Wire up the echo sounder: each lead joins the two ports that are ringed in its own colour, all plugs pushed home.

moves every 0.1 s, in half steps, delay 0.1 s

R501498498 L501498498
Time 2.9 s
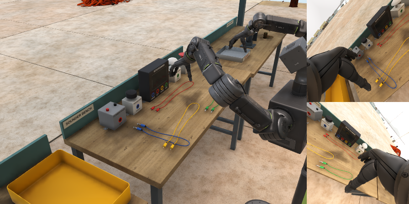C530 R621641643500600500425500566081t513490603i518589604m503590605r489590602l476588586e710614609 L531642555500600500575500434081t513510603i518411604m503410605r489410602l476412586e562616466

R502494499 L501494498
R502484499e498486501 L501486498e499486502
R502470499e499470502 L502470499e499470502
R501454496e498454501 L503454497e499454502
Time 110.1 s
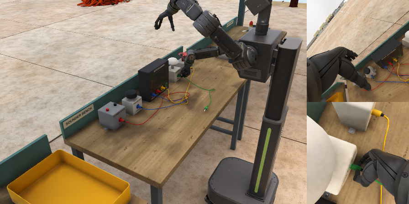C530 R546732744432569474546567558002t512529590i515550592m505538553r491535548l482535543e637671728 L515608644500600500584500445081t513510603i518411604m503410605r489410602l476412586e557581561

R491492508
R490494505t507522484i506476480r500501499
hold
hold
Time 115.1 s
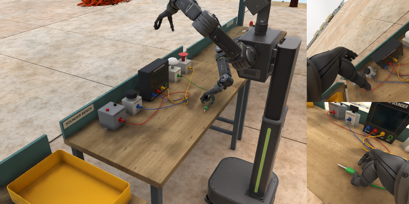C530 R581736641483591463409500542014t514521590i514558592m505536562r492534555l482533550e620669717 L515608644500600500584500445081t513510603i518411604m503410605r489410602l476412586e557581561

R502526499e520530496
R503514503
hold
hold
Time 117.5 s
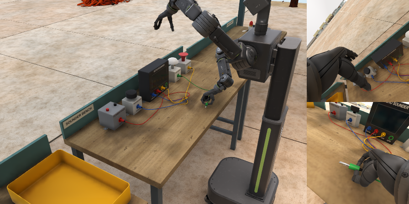C530 R581734640483591463409500542003t514527590i516549592m505537555r492534549l482533544e622671717 L515608644500600500584500445081t513510603i518411604m503410605r489410602l476412586e557581561

hold
hold
R495474509
R488452519500502500500r500501499l500501499
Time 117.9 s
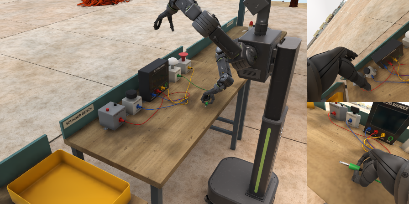C530 R581734640483591463409500542004t515527590i516549592m505538553r492535548l482534544e622671717 L515608644500600500584500445081t513510603i518411604m503410605r489410602l476412586e557581561

R473440542499506498500e500448535
R460444559495514494500e505442541
R452458569491530487500e506450535
R453472567487546480500e506472521
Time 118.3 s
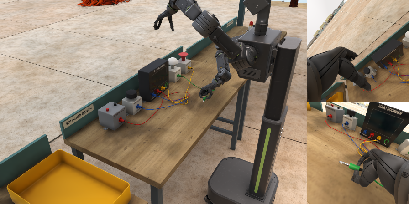C530 R577726646483591463411502545004t515527590i516549592m505538553r492535547l482535543e622664722 L515608644500600500584500445081t513510603i518411604m503410605r489410602l476412586e557581561

R455484566484556477500e507486512
R455490566482560476500e505490510
R453496567479562479500e499478510
R450500571477562481500e496476507
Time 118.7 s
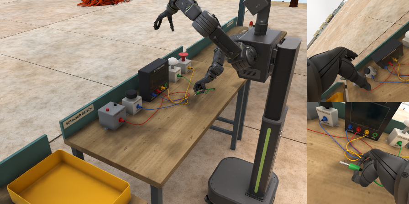C530 R568722657483590460429517568004t515527590i516549592m505538553r492535547l482535543e623660725 L515608644500600500584500445081t513510603i518411604m503410605r489410602l476412586e557581561

R447502574474562482500e500480508
R446504576473560484500
R446508576473560486500
R444512575472560490500
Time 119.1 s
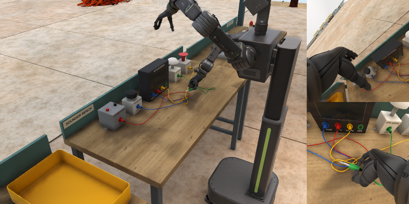C530 R559722669477586454460535585004t515527590i516549592m505538553r492535547l482535543e623657727 L515608644500600500584500445081t513510603i518411604m503410605r489410602l476412586e557581561

R445514573471562493500
R445516573470562495500e504518495
R446518570470562497500e503524490
R447520566468560501500e500530485
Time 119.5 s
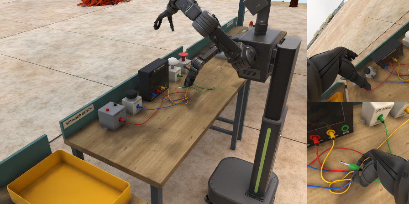C530 R548724682464579450494552585004t515527590i516549592m505538553r492535547l482535543e625660727 L515608644500600500584500445081t513510603i518411604m503410605r489410602l476412586e557581560

R449522560470560504500
R450524556469560505500
R454524549472558509500
R459522540474554511500
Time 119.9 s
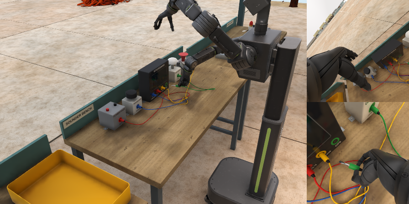C530 R538728693446569452522567571004t515527590i516549592m505538553r492535547l482535543e625665724 L515608644500600500584500445081t513510603i518411604m503410605r489410602l476412586e557581560

R466520530480546511500
R475514522485538510500
R486510513489524507500
hold
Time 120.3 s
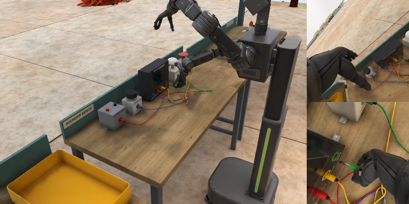C530 R531732699430560461536577552004t515527590i516549592m505538553r492535547l482535543e624669721 L515608644500600500584500445081t513510603i518411604m503410605r489410602l476412586e557581560

Rt503509496r499501499
hold
hold
hold
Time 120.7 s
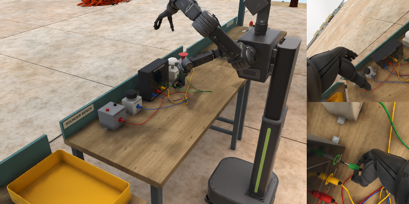C530 R530732700427557463538579548004t516527590i516549592m505538553r491536547l482535543e624670720 L515608644500600500584500445081t513510603i518411604m503410605r489410602l476412586e557581560

R499496502501498498500
R499496504499494498500
R494496505497494497500
R494498507
